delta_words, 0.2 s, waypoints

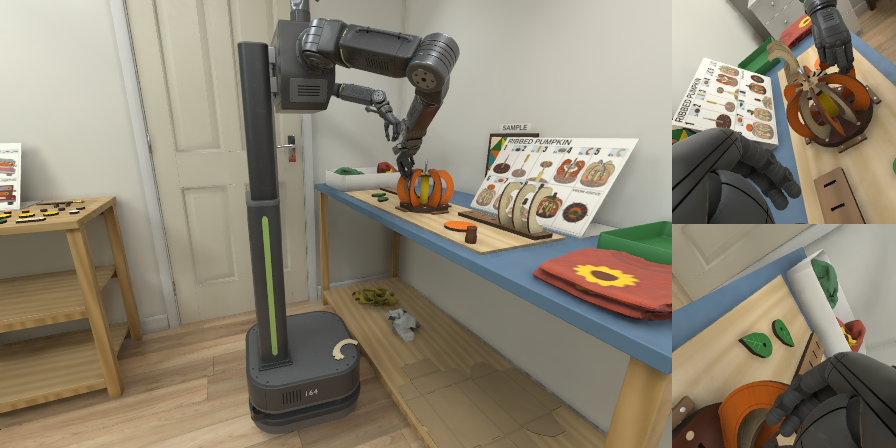R 263 156 1148, 32 94 11, -31 0 95, 13, tips 12 27 104, 20 52 105, 5 52 105, -8 34 55, -18 33 50. L 250 27 1465, 0 100 0, -59 0 81, 18, tips 13 -24 104, 20 -55 106, 6 -54 105, -8 -34 55, -18 -33 50. Base. Camera 1088, 0 28 96, 100 1 0

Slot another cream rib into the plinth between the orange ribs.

R left 9 up 37 near 13 cw 8 tipleft 2 open 1t500500500i500500500m500500501r500500500l500500500 L left 39 down 28 away 1 ccw 1 open 1t500500500m500501500r500499500l500500500 B500501500
